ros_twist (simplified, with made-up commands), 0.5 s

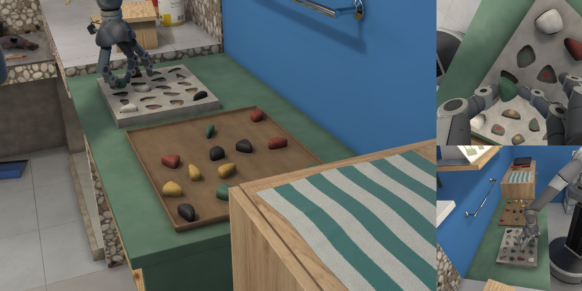R 619 2 77, 0 0 -100, 98 -18 0, 31, tips 0 -29 176, 30 94 177, 0 25 178, -30 94 176. Base. Camera -622 -1006 628, 78 44 -45, 46 -88 -5

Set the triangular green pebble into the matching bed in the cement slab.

twist: {linear: {x: 0.002, y: 0.006, z: -0.041}, angular: {x: 0.00, y: 0.00, z: 0.03}}
gripper: {position: 0.017}
thumb: {thumb_x: 0.000, thumb_y: 0.000, thumb_z: 0.000}
index: {index_x: 0.000, index_y: 0.000, index_z: 0.000}
middle: {middle_x: 0.000, middle_y: 0.000, middle_z: 0.000}
ring: {ring_x: 0.000, ring_y: 0.000, ring_z: 0.000}
cmd_vel: {linear: {x: 0.000, y: 0.000}, angular: {z: 0.000}}
